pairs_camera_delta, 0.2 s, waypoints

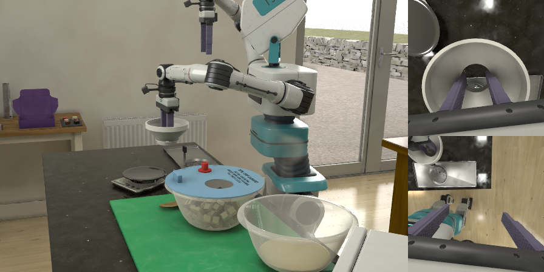R 10 -370 2137, -1 97 24, -16 -24 96, 128. L -143 10 1924, -1 97 25, -41 -23 88, 46. Base. Camera 590, 1 -97 -24

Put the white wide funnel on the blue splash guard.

R: position x=+0 y=+0 z=+0 rotation rx=+0.1 ry=+0.0 rz=+0.0 | L: position x=-9 y=+2 z=-52 rotation rx=-0.2 ry=+0.5 rz=+0.1 grip=+5 | base forward=+0 left=+0 turn_left=+0.0
